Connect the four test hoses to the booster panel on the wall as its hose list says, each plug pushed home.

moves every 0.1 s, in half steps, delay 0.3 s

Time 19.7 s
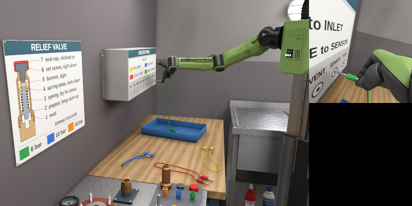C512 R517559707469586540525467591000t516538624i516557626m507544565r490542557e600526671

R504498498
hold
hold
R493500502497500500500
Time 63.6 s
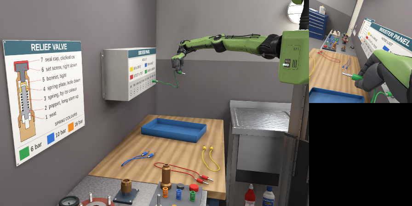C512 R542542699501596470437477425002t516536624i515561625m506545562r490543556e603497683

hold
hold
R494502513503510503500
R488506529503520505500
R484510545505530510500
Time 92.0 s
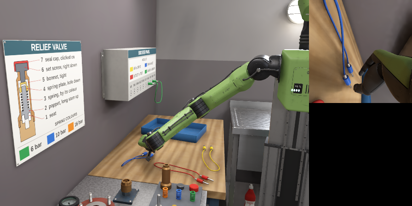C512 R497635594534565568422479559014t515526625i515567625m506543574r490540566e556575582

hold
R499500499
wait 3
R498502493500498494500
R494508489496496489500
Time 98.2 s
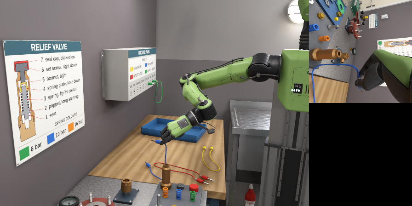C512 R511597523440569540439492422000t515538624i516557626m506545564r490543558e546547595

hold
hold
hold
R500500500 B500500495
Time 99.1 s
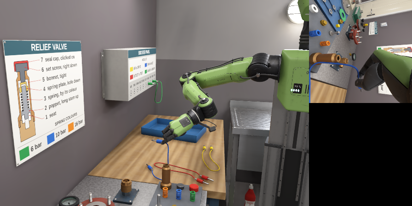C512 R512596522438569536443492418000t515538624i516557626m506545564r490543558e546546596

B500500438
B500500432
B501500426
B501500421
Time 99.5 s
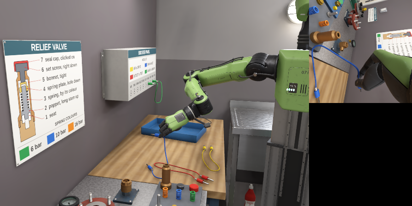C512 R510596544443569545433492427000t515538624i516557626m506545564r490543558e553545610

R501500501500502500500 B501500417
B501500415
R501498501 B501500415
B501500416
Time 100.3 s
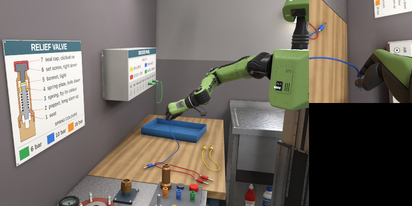C512 R524596612469569565407492465000t515538624i516557626m506545564r490543558e591545651

B501500441
R500498497 B501500449
B501501457
R497500497 B501501467
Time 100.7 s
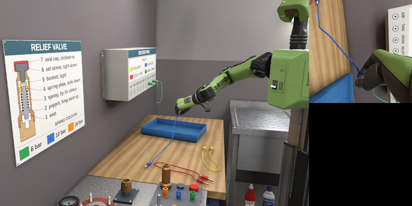C512 R540596639483569570402492485000t515538624i516557626m506545564r490543558e614545664

B501501478
B500501489
R497498497500498500500
hold
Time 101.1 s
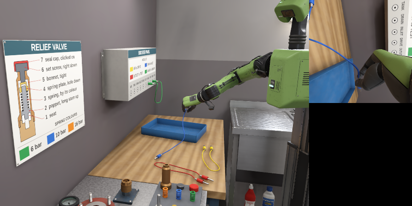C512 R551596652492569572400492496000t515538624i516557626m506545564r490543558e630546669

hold
hold
hold
B500500500
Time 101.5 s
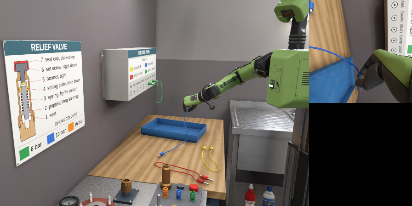C512 R552596653492569572400492497000t515538624i516557626m506545564r490543558e632546669

R497498497500498500500
R482492487499490504500
R466484478498480506500t502507498m500500501
R450478469496470507500
R440474465495464509500
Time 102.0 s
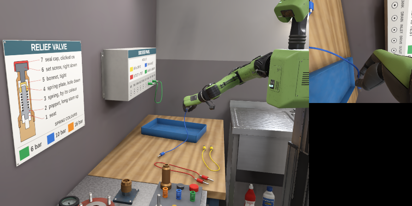C512 R551596653491569572400492496000t515538624i516557626m506545564r490543558e632546669

R435470461494462510500
R435470461494462510500t501509497i501490496m500500499r500500499
R435470464494462510500t501510497i501489496
R436468467492462512500t502512496i502488496r500500498
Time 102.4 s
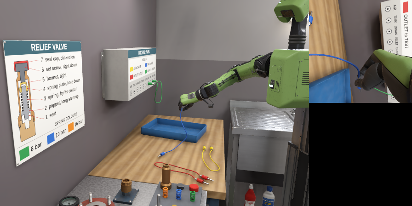C512 R541592647474570567404486478000t516538624i516557626m506545565r490543558e629540670

R437468471491462510500t502514495i502487495m500500499
R442470475491462510500t502515494i503485494
R446468479489462512500t502515495m500500499
R454468483487462512500
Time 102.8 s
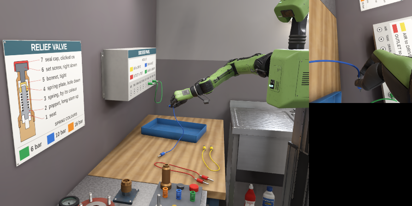C512 R528586640453570554414478453000t516537625i516556626m506545564r490543557e624533671

R460466488487462512500t501513496i501487495
R467466492488462513500t501511496i501488496
R473464495488464513500t501508498i501493498
R480460496490464515500t501507498m500500501r500500501
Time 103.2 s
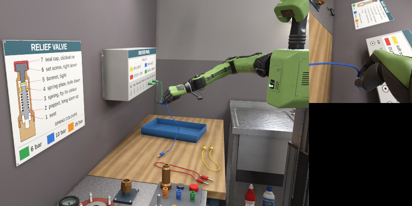C512 R516579635436569533432467435000t516538624i517556626m506545563r490543556e623530671

R489456498490464515500
R496452502492464515500
R503450505501464514500m500500501r500500501
R506450508510468509500t501508497
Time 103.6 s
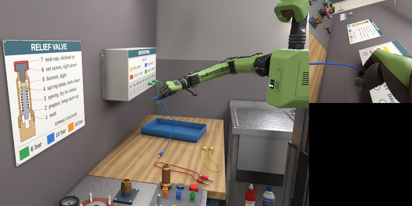C512 R509572633424564509454456423000t516537625i517557626m506545563r490543556e623531671

R501456508521478503500t501507498
R495466506532490497500
R489482504539498492500
R487496502539502489500
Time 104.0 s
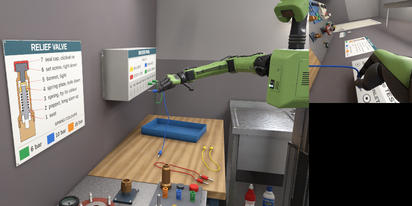C512 R509561633418557490478453414000t516537625i517557626m506545564r490543557e621527671

R487506502536504489500
R487512502532506491500
R487512502525506493500
R489510501518504495500
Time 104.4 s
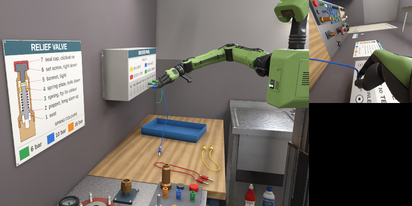C512 R508557635422562501480477405000t516537625i517557626m506545565r490543557e616509669

R492504501510502498500
R497500500
hold
hold
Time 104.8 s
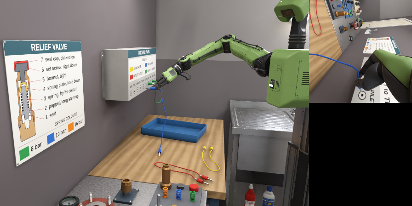C512 R505560636425565516476496403000t516537625i517557626m506545565r490543557e610497664

hold
R496498502507500498500
R492498503514500496500
R487498502520498496500
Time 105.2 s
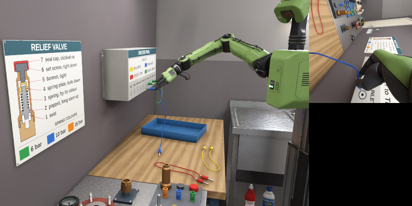C512 R505560636425564517476498403000t516537625i517557626m506545565r490543557e609497663

R486498501520498496500
R484498500518498495500
R486498498515498495500
R491500498510498498500
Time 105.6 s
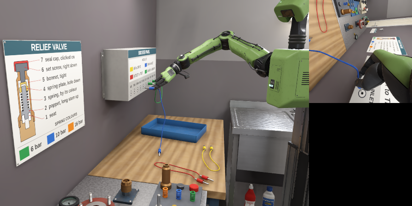C512 R503559637427564522477506403000t516537625i517557626m506545565r490543557e606492661

R496500499506500500500
R494500500506500500500
R490498502508500497500
R486500501510500498500
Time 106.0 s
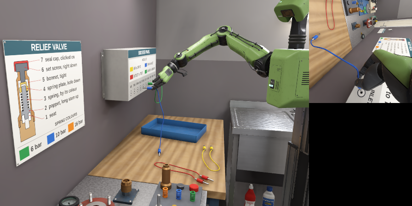C512 R501559637428564528478517404000t516537625i517557626m506545565r490543557e601486655

R484500500510500498500
R486500501510500498500
R489498501510500498500
R494500500
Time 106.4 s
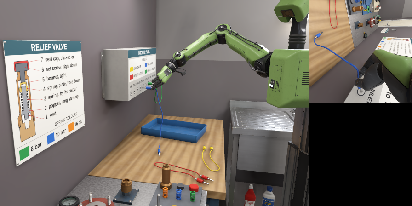C512 R499559638429563531479523405000t516537625i517557626m506545565r490543557e598484652

hold
hold
hold
R497500500503500500500
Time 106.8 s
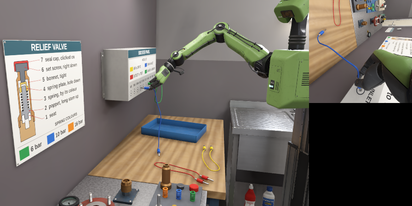C512 R496559638430562535479529406000t516537625i517557626m506545565r490543557e595482649

R494500500505500497500
R492500501505500497500
R492500501504500498500
R492502503506500500500
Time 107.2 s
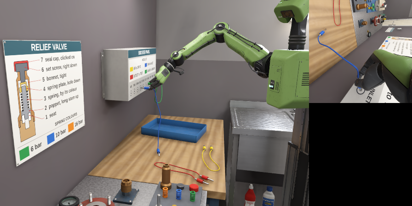C512 R496559638430562535479529407000t516537625i517557626m506545565r490543557e595482649

R490502505t500509497i500491497
R489500504504504501500t500510496i501490496m500500499r500500499
R486502504503508503500t500512496i501489496
R483498504502510504500t500513496i502488496
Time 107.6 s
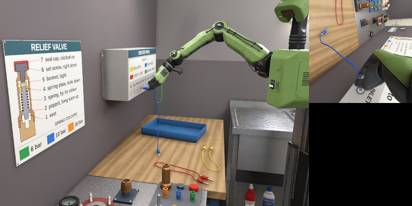C512 R495560638431562537480533408000t517537625i517557626m506545565r490543557e592481646

R485502505502510504500t500515495i502486495m500500499
R488502505500510506500t501515495
R486500507500510506500r500501499
R486500507
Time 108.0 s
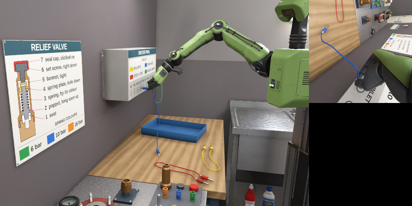C512 R494560639432560541475534409000t516538624i516556626m506545564r490543557e590480644

hold
hold
hold
R486498509t501519493i503484494
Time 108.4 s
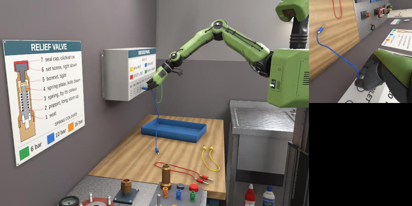C512 R493560638433559545470534411000t516537625i516556625m506545563r490544556e589480642

R485498511501502501500t501520492i503483493
R482498511
R481498513504502501500
R477500514
R474498514506500502500i503482493
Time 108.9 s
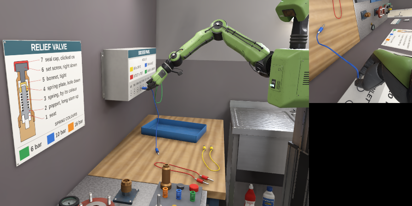C512 R493560638433559545470534411000t516537625i516555625m506545563r490544556e588480642

R471498515507500501500
R468500518
R474500514504502501500
R478498516506502502500
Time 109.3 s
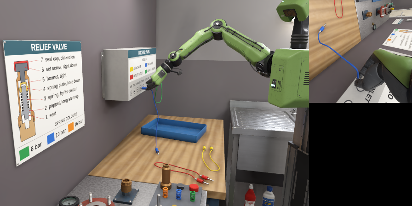C512 R492560639433558547470537412000t516537625i516555625m506545563r490544556e587480641

R475498516
hold
hold
hold
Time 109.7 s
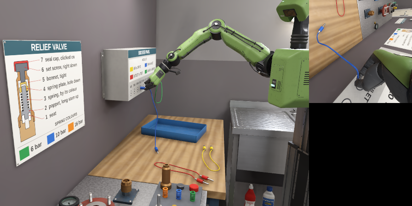C512 R490560639434557548471540413000t516536625i517554625m506545563r490544556e585480638

R481500515t500520493i502484493
R489500509496502504500t500510497i501492497
R500498503493502505500t501500500i501500500
R501498501t500499500i500502500
Rt501498500i500503500
